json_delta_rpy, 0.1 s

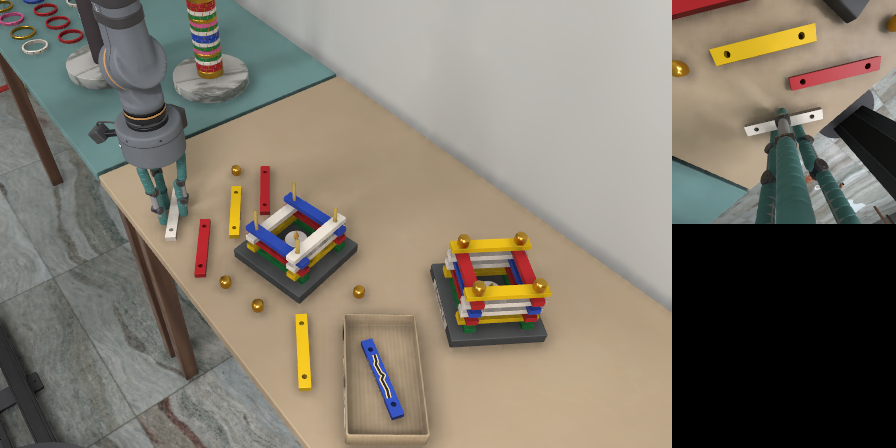R 503 140 16, 0 0 -100, -8 -100 0, 27. Camera 256 -592 760, 45 51 -73, 78 -63 4

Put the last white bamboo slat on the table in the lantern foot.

{"arm": {"position": {"x": -0.6, "y": -0.7, "z": 7.0}, "rotation": {"roll": 0.0, "pitch": 0.0, "yaw": -0.5}, "grip": 0.14}}
